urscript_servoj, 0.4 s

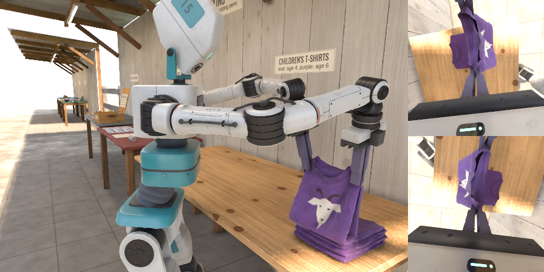R joints 89 30 -72 59 -89 94 -98, 614 -201 246, 7 24 -97, 79 58 20, 7. L joints 106 -2 -97 74 -86 84 22, 512 -67 246, 24 1 -97, -77 -60 -20, 6. Torso joints 379. Base. Camera 250 -997 506, -9 98 -18, 100 9 0
servoj([1.5552, 0.5272, -1.2630, 1.0343, -1.5598, 1.6401, -1.7087]) # right
rq_move(242) # right
servoj([1.8483, -0.0276, -1.7001, 1.2884, -1.5055, 1.4667, 0.3861]) # left
rq_move(243) # left
set_torso([0.379])
set_base([0.000, 0.000, 0.0000])

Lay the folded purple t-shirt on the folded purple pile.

servoj([1.5058, 0.4812, -1.2560, 0.9805, -1.5902, 1.5076, -1.7466]) # right
rq_move(246) # right
servoj([1.8226, -0.0145, -1.7699, 1.2864, -1.5926, 1.4216, 0.3812]) # left
rq_move(247) # left
set_base([0.000, 0.000, -0.0004])
